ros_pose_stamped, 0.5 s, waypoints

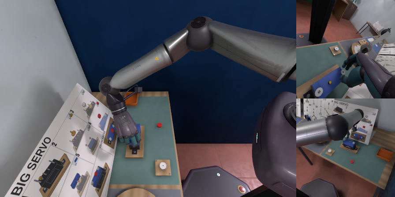R 503 191 100, -1 -1 -100, -92 39 0, 23, tips 15 28 124, 24 66 125, 7 66 125, -10 40 66, -21 39 60. Base. Camera 257 384 616, 46 -57 -69, -79 -61 -3
pose: {position: {x: 0.5025, y: 0.1912, z: 0.1001}, orientation: {x: 0.553, y: -0.833, z: 0.000, w: 0.005}}
gripper: {position: 0.0232}
thumb: {thumb_x: 0.0148, thumb_y: 0.0280, thumb_z: 0.1241}
index: {index_x: 0.0241, index_y: 0.0664, index_z: 0.1249}
middle: {middle_x: 0.0065, middle_y: 0.0660, middle_z: 0.1251}
ring: {ring_x: -0.0100, ring_y: 0.0401, ring_z: 0.0659}
little: {little_x: -0.0215, little_y: 0.0388, little_z: 0.0595}
base: {forward: 0.0000, left: 0.0000, turn_left: 0.000}

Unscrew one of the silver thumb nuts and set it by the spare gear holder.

pose: {position: {x: 0.5022, y: 0.1913, z: 0.0906}, orientation: {x: 0.487, y: -0.874, z: -0.004, w: 0.003}}
gripper: {position: 0.0243}
thumb: {thumb_x: 0.0146, thumb_y: 0.0273, thumb_z: 0.1241}
index: {index_x: 0.0233, index_y: 0.0669, index_z: 0.1251}
middle: {middle_x: 0.0066, middle_y: 0.0667, middle_z: 0.1253}
ring: {ring_x: -0.0100, ring_y: 0.0401, ring_z: 0.0661}
little: {little_x: -0.0213, little_y: 0.0388, little_z: 0.0596}
base: {forward: -0.0004, left: -0.0001, turn_left: 0.000}
